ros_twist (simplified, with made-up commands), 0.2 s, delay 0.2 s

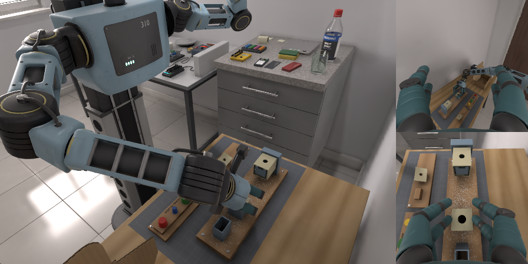R 568 -139 70, -1 63 -78, 100 0 -1, 34, tips 18 -25 131, 19 25 131, -19 26 131, -19 -26 131. L 342 117 515, 60 -79 -9, -80 -61 4, 112, tips 19 66 131, 19 -66 131, -19 -66 131, -19 66 131. Base. Camera 748 -482 534, -53 61 -59, 79 61 -7

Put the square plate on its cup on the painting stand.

right_twist: {linear: {x: -0.003, y: 0.000, z: 0.001}, angular: {x: 0.00, y: 0.00, z: 0.00}}
right_gripper: {position: 0.034}
right_thumb: {thumb_x: 0.000, thumb_y: 0.000, thumb_z: 0.000}
right_index: {index_x: 0.000, index_y: 0.000, index_z: 0.000}
right_middle: {middle_x: 0.000, middle_y: 0.000, middle_z: 0.000}
right_ring: {ring_x: 0.000, ring_y: 0.006, ring_z: 0.002}
left_twist: {linear: {x: -0.002, y: 0.001, z: 0.001}, angular: {x: 0.00, y: 0.00, z: 0.00}}
left_gripper: {position: 0.112}
left_thumb: {thumb_x: 0.000, thumb_y: 0.000, thumb_z: 0.000}
left_index: {index_x: 0.000, index_y: 0.000, index_z: 0.000}
left_middle: {middle_x: 0.000, middle_y: 0.000, middle_z: 0.000}
left_ring: {ring_x: 0.000, ring_y: 0.000, ring_z: 0.000}
cmd_vel: {linear: {x: 0.000, y: 0.000}, angular: {z: 0.00}}
